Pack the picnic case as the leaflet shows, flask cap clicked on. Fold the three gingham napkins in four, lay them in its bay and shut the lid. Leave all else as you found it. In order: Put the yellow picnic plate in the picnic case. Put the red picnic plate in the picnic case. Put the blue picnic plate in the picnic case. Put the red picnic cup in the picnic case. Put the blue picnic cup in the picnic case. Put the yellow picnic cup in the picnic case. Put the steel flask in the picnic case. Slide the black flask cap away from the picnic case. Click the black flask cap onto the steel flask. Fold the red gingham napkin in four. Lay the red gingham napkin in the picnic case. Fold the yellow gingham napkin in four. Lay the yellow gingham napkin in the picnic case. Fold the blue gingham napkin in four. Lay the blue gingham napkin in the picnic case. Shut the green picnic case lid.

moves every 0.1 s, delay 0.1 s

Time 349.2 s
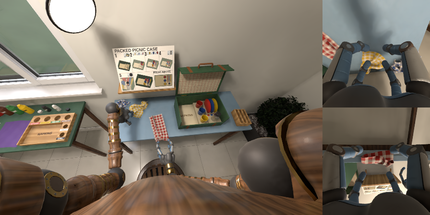C557 R509749312480528594427432505109t500436679i565500679m500564679r435500679e603662237 L425718363507597521419518444060t500539679i540500679m500460679r460500679e439671248

R496505518512500503500
R495504526510500502500
R496501528506500501500
R498499526t500503500i497500500m500497500r503500500
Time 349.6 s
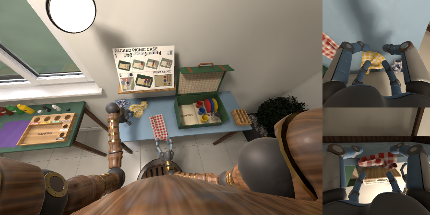C557 R507750322479511597429430493109t500436679i565500679m500564679r435500679e592666243 L425718363507597521419518444060t500539679i540500679m500460679r460500679e439671248

R499496519t500505500i495500500m500495500r505500500
R499492511t500505500m500495500r505500500
R500490504t500505500i495500500m500495500r505500500
R501491500t500504499i496500499m500495499r505500499
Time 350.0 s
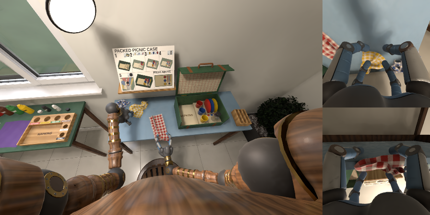C557 R506748329479510597429430493100t500440679i561500679m500560679r439500679e591667244 L425718363507597521419518444060t500539679i540500679m500460679r460500679e439671248

R500494499t500510498i487500498m500486497r514500497
Rt500502500i498500500m500498500r503500500
Rt500498501i502500501m500503501r498500501
Rt500496500
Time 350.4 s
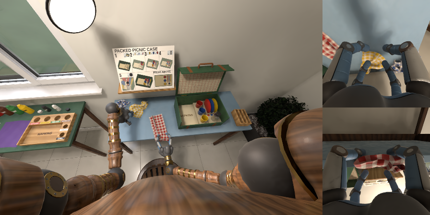C557 R507746329479511597429430493085t500446678i554500678m500551677r449500678e593666243 L425718363507597521419518444060t500539679i540500679m500460679r460500679e439671248

Rt500497500
Rt500499500m500501500
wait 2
R501500498t500501500i499500500m500498500r502500500
R501501495t500506499i491500498m500491498r510500498
R501501494t500502500i498500500m500498500r503500500
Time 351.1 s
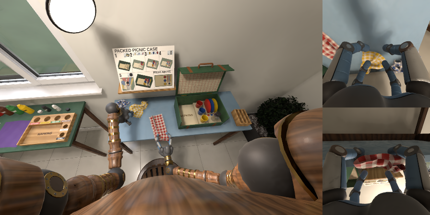C557 R506746329479510597429430493095t500442679i557500679m500557679r443500679e593666243 L425718363507597521419518444060t500539679i540500679m500460679r460500679e439671248

R500500495t500505500i496500500m500496500r504500500
R500500495t500504501i502500501m500497501
R501501494r505500500
R501501494t500499500m500495500
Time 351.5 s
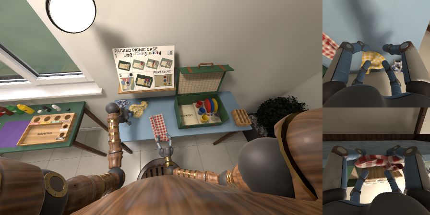C557 R507747327479510597429430493084t500448679i553500679m500551679r449500679e593666243 L425718363507597521419518444060t500539679i540500679m500460679r460500679e439671248

R501500495t500511497i484500496m500486496r514500496
R501500496t500524491i466500488m500470488r530500488
R500500496t500534485i454500478m500458478r542500478
R499498496t500530487i465500483m500467483r533500483
